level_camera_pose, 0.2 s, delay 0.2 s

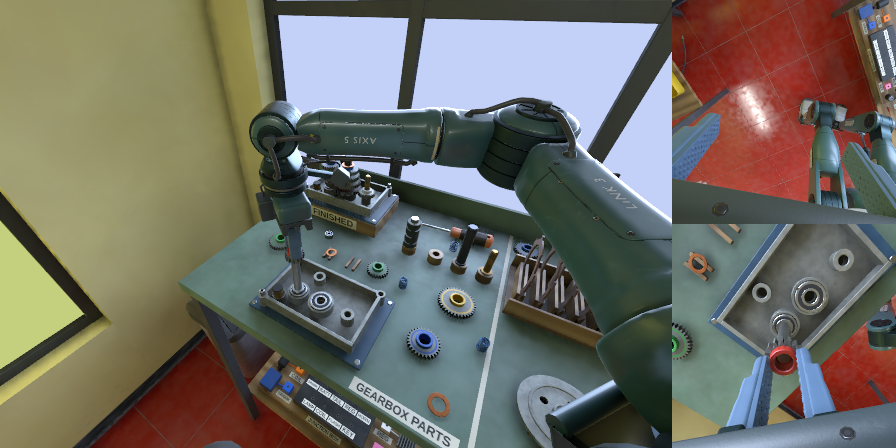R -76 341 376, 0 100 1, 37 1 -93, 23. L -445 222 60, 0 100 -1, 94 0 34, 110. Base. Head -20 38. Camera 492, 0 61 79, 100 0 0
R481585344500600501537501407023 L389555265500600499594500534110 B500500500 E500500

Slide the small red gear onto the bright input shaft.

R481598344500600501537501407000
